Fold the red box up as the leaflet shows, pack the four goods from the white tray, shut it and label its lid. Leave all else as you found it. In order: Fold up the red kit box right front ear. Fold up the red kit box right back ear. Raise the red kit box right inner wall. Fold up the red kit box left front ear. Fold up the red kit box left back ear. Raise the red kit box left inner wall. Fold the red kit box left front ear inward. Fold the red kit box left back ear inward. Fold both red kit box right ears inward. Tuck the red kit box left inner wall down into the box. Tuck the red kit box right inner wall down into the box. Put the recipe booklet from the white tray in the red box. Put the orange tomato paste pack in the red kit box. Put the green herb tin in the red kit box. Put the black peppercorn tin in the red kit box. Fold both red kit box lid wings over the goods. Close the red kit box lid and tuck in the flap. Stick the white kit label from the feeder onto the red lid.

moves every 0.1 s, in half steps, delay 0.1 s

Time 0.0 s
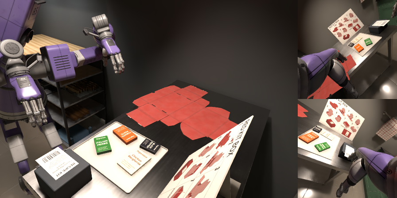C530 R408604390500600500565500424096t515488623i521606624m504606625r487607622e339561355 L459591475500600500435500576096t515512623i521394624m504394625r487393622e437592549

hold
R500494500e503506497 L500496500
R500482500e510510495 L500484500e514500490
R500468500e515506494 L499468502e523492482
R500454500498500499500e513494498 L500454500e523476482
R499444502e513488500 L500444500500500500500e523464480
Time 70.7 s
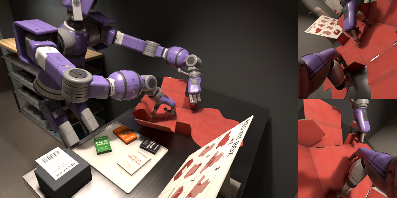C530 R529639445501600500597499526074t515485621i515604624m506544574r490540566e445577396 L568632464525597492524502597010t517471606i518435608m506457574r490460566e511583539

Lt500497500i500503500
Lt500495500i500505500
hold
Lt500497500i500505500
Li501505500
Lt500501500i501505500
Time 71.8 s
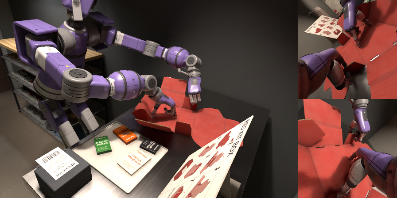C530 R529639445501600500597499526074t515485622i515604624m506544574r490540566e445577396 L568632464525597492524502597000t517467606i519447607m506457574r490460566e511583539

Lt500498499i500501500m500500501r500500501
Lt501489494i501508495m500500498r500500499
Lt503481488i504515488m500500497r500500497
Lt503479486i503517486m500500497
Lt503478486i503518486m500500497r500500497
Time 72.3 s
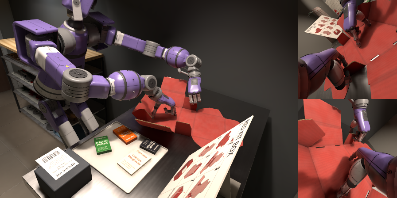C530 R529639445501600500597499526074t515485622i515604624m506544574r490540566e445577396 L568632464524597492524502597000t518464605i520450606m506456572r490460564e511584539

L502500501m500500497r500500497
Ri502487503 L487488506501500498500m500500497r500500497
L471476511499502496500i504519485m500500497r500500497
L455474515500504494500
L446480516499504496500t504477484m500500497r500499497
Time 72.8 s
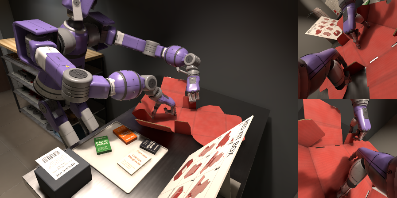C530 R529639446502600500597498526074t514485622i516604624m506544574r490540566e445577396 L564629466527596491525502597000t517464607i520450607m506454569r490460559e510583547

L443492515499504496500
L443506515501504498500
R496534494499500504500i499488503 L442522517501504498500m500500497r500499499
L444536517501504498500
L448552517501502498500e482512542
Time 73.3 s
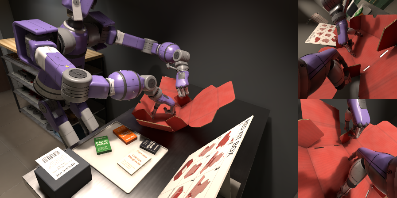C530 R528639446502600501596498527073t514485622i517603624m506544574r490540566e445577396 L551626469532594489528502596000t517464606i520450607m506454565r490458557e506584560

R498526493t499507501 L457558515503502499500t504478485m500501498r499499499
R498490493t500507501i499488502 L475550511
R498448493
R504410495t501502501i500491502e496448486 L506526500501500503500
R501396498t502497501i500508499e499438489
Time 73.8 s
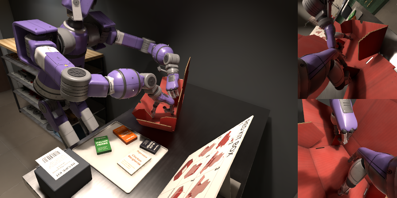C530 R528632445500600500596500527061t513492623i515592626m506544574r490540566e444572394 L543632471535593489529501596000t517464606i520450607m507454560r489457555e504585565

R489402494497494501500t502496500i500512497
R475418486492486504500i500511497
R458450475490476505500 L502522501
R444480471487470506500
R437498469485468508500
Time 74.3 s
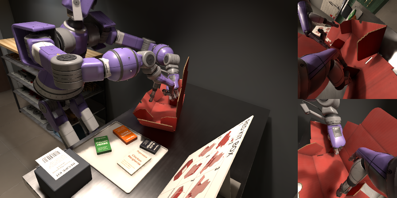C530 R521612442499600495593503538070t515488623i515603625m506544574r490540566e438562388 L544632471535593488529501596000t517464606i520450607m507454560r489457555e504585565

R437498467485468508500
R439500467485468508500e458484474
R437500467485466508500
R435500468484466505500
R435500468484466505500
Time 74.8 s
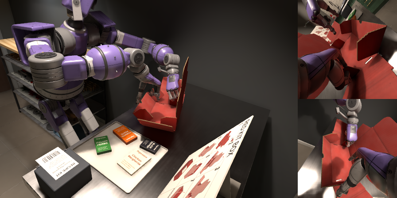C530 R504611433498598480578514562070t515488623i515603625m506544574r490540566e427559381 L544632471535593488529501596000t517464606i520450607m507454560r489457555e504585565

R435498468485466508500
R439498469485468508500
R439498469485470508500
R444500471485472506500
R465500480492482506500
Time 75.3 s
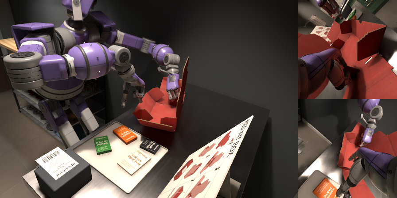C530 R487610425502594467557527578070t515488623i515604624m506544574r490540566e415557376 L544632471535593488529501596000t517464606i520450607m507454560r489457555e504585565

R485500489494490504500
R499502497
hold
R503502499
hold
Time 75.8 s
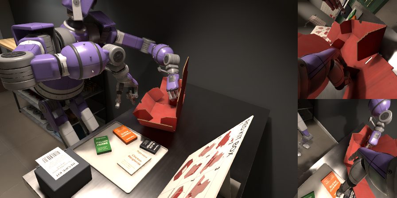C530 R483610423502593463551530581070t515488623i515604624m506544574r490540566e413557376 L544632471535593488528501596000t517464606i520450607m507454560r489457555e504585565

hold
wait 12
Rt507504502i500505498m500500502
Rt535525501i503515494m499501517r500499508
Rt557555488i507529483m497533547r498511537
Rt550580467i509534476m498586540r494555553
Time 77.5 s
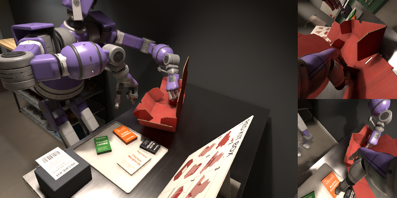C530 R483610422502593463551530581061t539502625i517612621m506543587r490539572e413557376 L544632471535593488528501596000t517464606i520450607m507454560r489457555e504585565

Rt511587454i508523481m499604506r493598525
Rt484562463m501574479r495586496
Rt483529483i502505494m501522487r498546480
Rt491507497i501502497m500502498r499516486
Rt499501500i499484508m500487509r500502498
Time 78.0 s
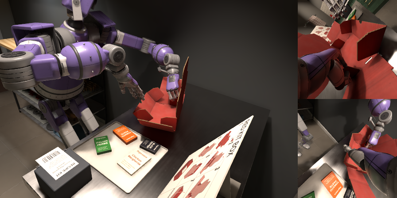C530 R483610422502593463551530581029t563599576i526638603m504648607r483639603e413557376 L544632471535593488528501596000t517464606i520450607m507454560r489457555e504585565

Rt501498502i498460510m500466512r502480511
Rt502497503i497449501m501447506r504453513
Rt502497502i498462491m501455497r503450504
Rm500473491r502463494
Rt501499501i500495497
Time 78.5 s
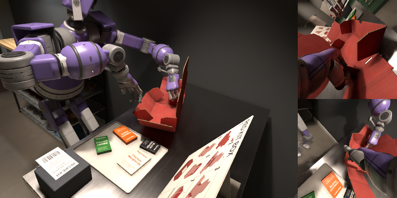C530 R483610422502593463551530581000t564597579i523583606m505591615r486591612e413557376 L544632471535593488528501596000t517464606i520450607m507454560r489457555e504585565

Rr501492496
hold
R505520497500498500500t500499500r500498499e500502500
R508546496500496500500t501499500e499514497
R517560493502496501500t500500499e506522500
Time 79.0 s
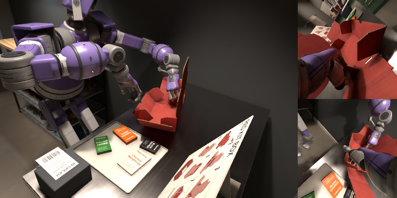C530 R484612422503593463550530581000t564596580i523581605m505585611r487578606e414558376 L544632471535593488528501596000t517464606i520450607m507454560r489457555e504585565

R526552492502496501500
R535532488501496503500t499500500
R540510488502496507500
R542496487501496511500
R543496485503494511500
